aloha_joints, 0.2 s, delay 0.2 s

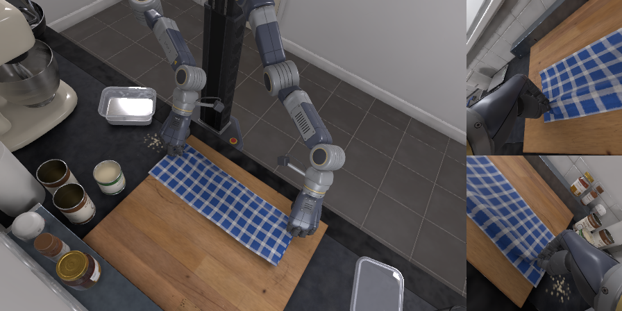R joints -43 77 -82 19 47 -59 60, 532 295 954, 0 0 -100, 97 24 0, 0, tips 16 39 125, 21 53 126, 4 53 125, -12 47 122, -27 49 109. L joints 57 68 -10 21 37 -57 -49, 531 706 953, 5 5 -100, -97 -25 -6, 0, tips 14 -40 125, 17 -53 126, 5 -43 123, -13 -47 122, -27 -49 109. Torso joints 655. Camera 918 659 1754, -50 -23 -83, -57 81 12
[0.998, 1.184, -0.175, 0.366, 0.645, -0.997, -0.849, 0.00, 0.014, -0.040, 0.125, 0.017, -0.053, 0.126, 0.005, -0.043, 0.123, -0.013, -0.047, 0.122, -0.027, -0.049, 0.109, -0.759, 1.352, -1.439, 0.338, 0.816, -1.023, 1.054, 0.00, 0.016, 0.039, 0.125, 0.021, 0.053, 0.126, 0.004, 0.053, 0.125, -0.012, 0.047, 0.122, -0.027, 0.049, 0.109, 0.655]

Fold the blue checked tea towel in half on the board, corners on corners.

[0.998, 1.189, -0.158, 0.330, 0.664, -0.932, -0.907, 0.00, 0.017, -0.064, 0.115, 0.019, -0.036, 0.120, 0.005, -0.041, 0.122, -0.013, -0.047, 0.122, -0.028, -0.049, 0.109, -0.764, 1.339, -1.456, 0.353, 0.779, -0.986, 1.119, 0.00, 0.018, 0.062, 0.115, 0.020, 0.039, 0.121, 0.005, 0.046, 0.122, -0.012, 0.048, 0.122, -0.027, 0.049, 0.109, 0.655]
